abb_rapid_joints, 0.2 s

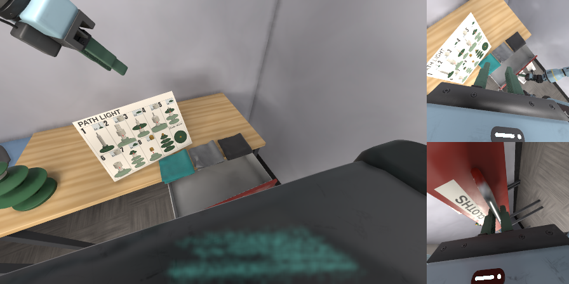R joints 26 47 -98 87 -104 -48 65, 258 -164 703, 72 64 -27, -32 -3 -95, 12. L joints 108 33 -58 104 -89 93 26, 456 83 1318, 39 -41 -83, -73 -68 0, 35. Torso joints 510. Base. Head -17 49. Camera 98 -23 1433, 63 -19 -75, -29 -96 0
T_ROB_R: MoveAbsJ [25.8,46.5,-98.2,87.5,-103.6,-47.8,64.9], vmax, fine, tool0;
T_ROB_R: g_MoveTo 11.8;
T_ROB_L: MoveAbsJ [108.1,32.6,-57.6,104.0,-89.0,93.3,26.4], vmax, fine, tool0;
T_ROB_L: g_MoveTo 34.6;
Set_torso [510.4];
Set_base [0.0,0.0,0.0];
Set_head [-17.1,48.7];

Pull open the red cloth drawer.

T_ROB_R: MoveAbsJ [24.7,47.6,-98.7,88.5,-103.9,-48.4,64.0], vmax, fine, tool0;
T_ROB_R: g_MoveTo 0.0;
T_ROB_L: MoveAbsJ [108.2,32.5,-57.6,104.2,-89.0,93.4,26.6], vmax, fine, tool0;
Set_head [-17.0,48.5];
